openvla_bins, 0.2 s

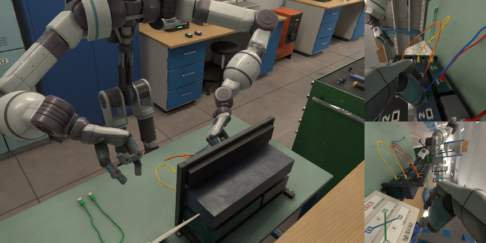R -146 143 813, 48 87 -10, 78 -37 51, 13, tips 21 35 153, 23 81 155, 9 54 93. L 186 138 1192, 46 88 -14, 75 -30 59, 0, tips 21 -44 153, 24 -74 155, 9 -55 79. Base. Camera 1710, 4 -82 -57

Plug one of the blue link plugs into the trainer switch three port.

128 128 128 128 128 128 27 128 128 128 128 128 128 128 128 128 129 129 127 128 128 128 0 129 123 126 129 134 126 128 128 128 128 128 128
